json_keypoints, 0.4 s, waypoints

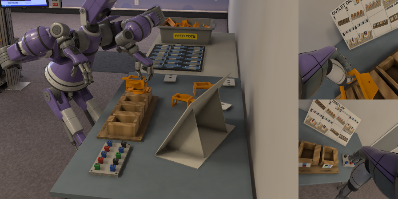R 431 -360 248, 0 0 -100, 100 0 0, 96, tips 15 -12 123, 21 106 124, 4 106 125, -13 107 122. L 512 -39 169, -1 -1 -100, -91 -41 1, 6, tips 15 -36 125, 23 -57 126, 6 -57 125, -11 -43 56. Base. Camera 1726 -1422 843, -60 70 -39, 76 65 0
{"right": {"points": [431.6, -360.3, 367.6, 373.4, -360.3, 247.7, 489.4, -360.7, 247.5], "thumb": [15.0, -12.0, 123.1], "index": [21.1, 105.7, 124.2], "middle": [4.0, 106.4, 125.3], "ring": [-12.5, 106.8, 121.6]}, "left": {"points": [513.6, -38.2, 288.8, 500.6, -44.3, 169.0, 524.2, -33.6, 168.7], "thumb": [14.8, -36.2, 124.5], "index": [23.5, -57.2, 125.6], "middle": [6.1, -57.1, 125.4], "ring": [-10.8, -42.7, 55.7]}, "base": [0.0, 0.0, 0.000]}

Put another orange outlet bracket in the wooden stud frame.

{"right": {"points": [431.6, -360.1, 367.6, 373.5, -360.0, 247.7, 489.5, -360.3, 247.5], "thumb": [14.9, -11.9, 123.1], "index": [21.1, 105.6, 124.3], "middle": [3.9, 106.2, 125.3], "ring": [-12.6, 106.7, 121.6]}, "left": {"points": [515.5, -49.0, 259.2, 505.6, -54.7, 139.3, 523.2, -45.2, 139.1], "thumb": [16.1, -54.0, 118.4], "index": [22.0, -48.9, 122.7], "middle": [5.6, -48.8, 121.7]}, "base": [-0.1, -0.1, 0.000]}
